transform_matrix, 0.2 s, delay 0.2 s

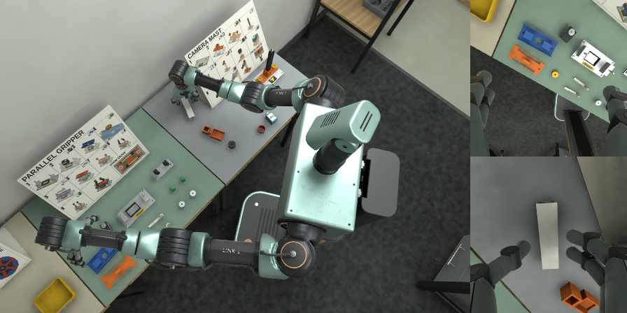R 590 -368 69, 0 0 -100, -81 -59 0, 41, tips 0 -30 145, 12 28 146, -12 29 147. L 695 319 306, 0 0 -100, 0 -100 0, 126, tips 0 75 145, 12 -74 147, -12 -74 147. Base. Camera 241 320 1434, 5 -33 -94, -97 -23 3
right matrix: 0.593 -0.805 -0.002 0.590 -0.805 -0.593 -0.001 -0.368 0.000 0.002 -1.000 0.069; gripper: 0.041; thumb: 0.000 -0.030 0.145; index: 0.012 0.028 0.146; middle: -0.012 0.029 0.147
left matrix: 1.000 -0.001 -0.003 0.695 -0.001 -1.000 0.001 0.319 -0.003 -0.001 -1.000 0.306; gripper: 0.126; thumb: 0.000 0.075 0.145; index: 0.012 -0.074 0.147; middle: -0.012 -0.074 0.147
base: 0.000 0.000 0.000

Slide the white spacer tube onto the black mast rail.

right matrix: 0.596 -0.803 0.003 0.590 -0.803 -0.596 -0.003 -0.368 0.004 0.000 -1.000 0.045; gripper: 0.042; index: 0.012 0.029 0.146
left matrix: 1.000 -0.001 -0.003 0.695 -0.001 -1.000 0.002 0.318 -0.003 -0.002 -1.000 0.306
